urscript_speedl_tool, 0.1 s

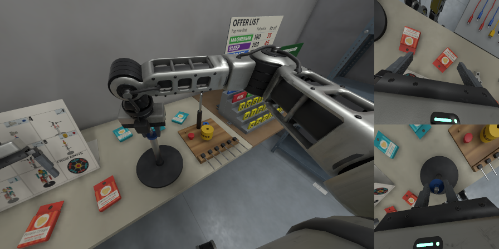R -118 301 285, -2 97 25, 100 0 8, 34. L -418 340 124, 30 91 -29, -70 0 -71, 110. Base. Head -16 43. Camera 502, 0 68 74, 100 0 0

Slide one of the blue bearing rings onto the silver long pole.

speedl(in_tool([0.001, -0.001, -0.006, 0.00, 0.00, 0.00]), a=5) # right
rq_move(136) # right
speedl(in_tool([0.000, 0.000, 0.000, 0.00, 0.00, 0.00]), a=5) # left
rq_move(0) # left
set_base([0.000, 0.000, 0.00])
set_head([0.00, 0.00])
